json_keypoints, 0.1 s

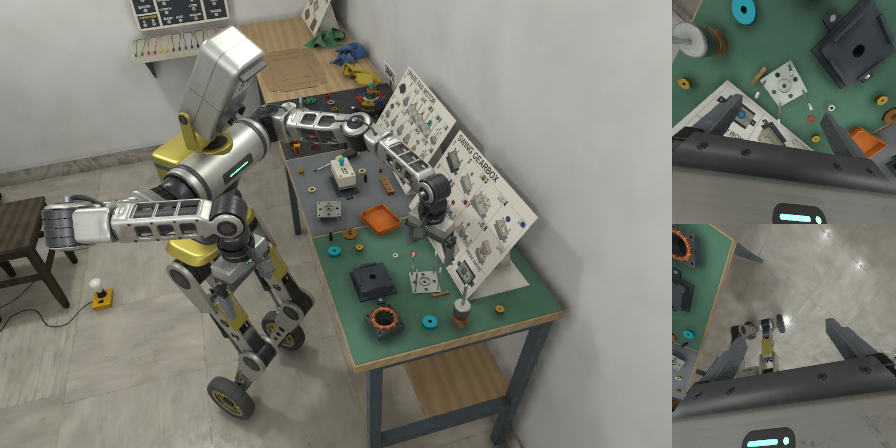R 380 -309 293, 0 0 -100, 0 -100 0, 110. L 608 125 130, 0 0 -100, -98 22 0, 110. Base. Camera 890 -757 1055, -40 63 -67, 86 50 -5
{"right": {"points": [379.7, -308.8, 412.8, 379.9, -243.8, 292.8, 379.7, -373.8, 292.8]}, "left": {"points": [607.7, 124.6, 249.5, 544.8, 138.8, 129.2, 671.6, 110.4, 129.8]}, "base": [0.0, 0.0, 0.000]}

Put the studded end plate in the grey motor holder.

{"left": {"points": [607.6, 124.6, 240.5, 544.8, 138.8, 120.2, 671.6, 110.3, 120.8]}, "base": [0.0, -0.1, 0.000]}
